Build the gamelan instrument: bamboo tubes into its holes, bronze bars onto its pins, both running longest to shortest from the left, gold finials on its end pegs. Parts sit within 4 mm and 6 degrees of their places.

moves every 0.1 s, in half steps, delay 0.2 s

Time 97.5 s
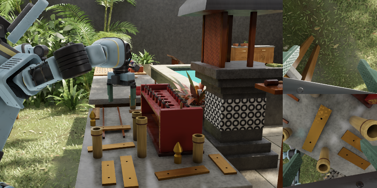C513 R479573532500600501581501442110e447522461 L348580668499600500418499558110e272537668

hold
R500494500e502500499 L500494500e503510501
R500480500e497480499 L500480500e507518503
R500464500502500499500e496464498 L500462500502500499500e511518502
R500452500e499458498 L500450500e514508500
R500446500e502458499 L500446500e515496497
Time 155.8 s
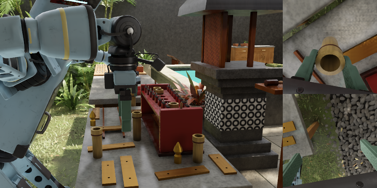C513 R489555410500600501513501401110e416505384 L483602705500600500580500440046e417530668

L506398484500502500500
L510398476
L514406461499502503500
L520416445499504503500
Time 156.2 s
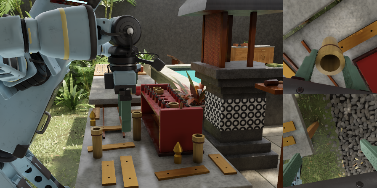C513 R489555410500600501513501401110e416505384 L484581703501600500580499440046e414523669

L529434429500504500500e510472493
L532450417500504500500e512474492
L535462410498506501500e519478489
L536468407498506501500e525478487
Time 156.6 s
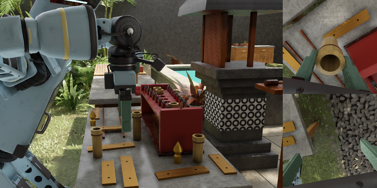C513 R489555410500600501513501401110e416505384 L488562691500600500578500438046e415517668

L536474407500506500500
L536476405499506498500
L537482402497504499500
L537488402498506501500
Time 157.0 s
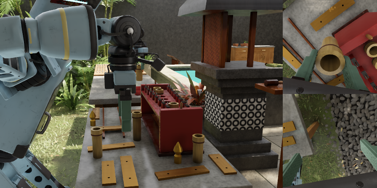C513 R489555410500600501513501401110e416505384 L496555671500600501576500434046e420512665

L538492401500506500500e541480474
L538496401500506500500e543478470
L535498400500506500500e546484468
L537500402500506500500e547488465
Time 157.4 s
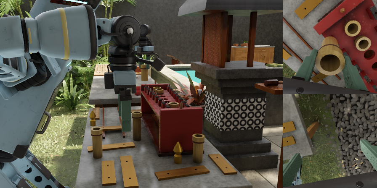C513 R489555410500600501513501401110e416505384 L503552652500600500573500432046e429509660

L537500402e552488459
L537500402497504499500e556488454
L537500402497506499500e554490451
L537498402500506500500e556492444
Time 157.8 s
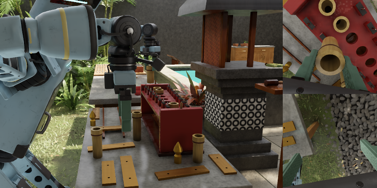C513 R489555410500600501513501401110e416505384 L512551628500600501570501429046e440505652

L538500401500506500500e553492439
L538500401499506498500e552492435
L537502402500506500500e549494430
L537500402500506500500e546500427
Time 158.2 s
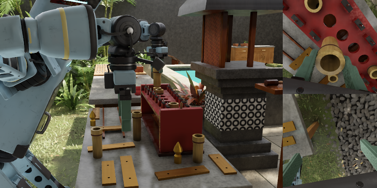C513 R489555410500600501513501401110e416505384 L521551606500600500567500426046e452503640

L537506402500506500500e545502420
L534518406
L528534425499504498500
L520548448499504498500
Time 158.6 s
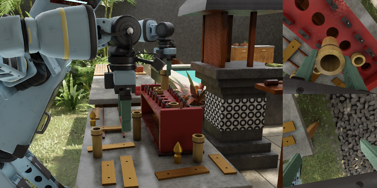C513 R489555410500600501513501401110e416505384 L529552584499600500563500423046e463503623

L512546475
L504536492
L500520500
L498506501
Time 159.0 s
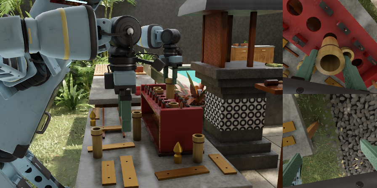C513 R489555410500600501513501401110e416505384 L533561572500600500562500421046e469508613

hold
L500500500
L500502500
L500512500502500499500
L500524500e502502499
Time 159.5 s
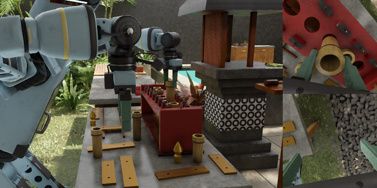C513 R489555410500600501513501401110e416505384 L533563572500600500562500421046e469510614

L500526500
L499520498501500502500
L498522501
L500526500
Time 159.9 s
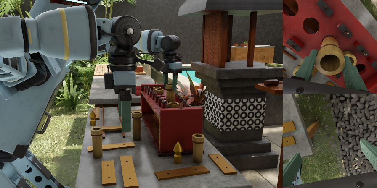C513 R489555410500600501513501401110e416505384 L533568572501600501562500421046e469510614

L500542500
L500556500
L500558500
L500548500
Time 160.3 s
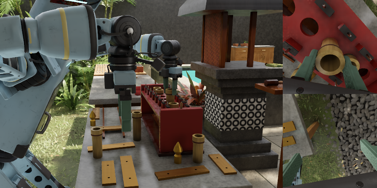C513 R489555410500600501513501401110e416505384 L533573572500600501562501421046e470514614

L498532501
L498520501e500502500
L500510500
hold
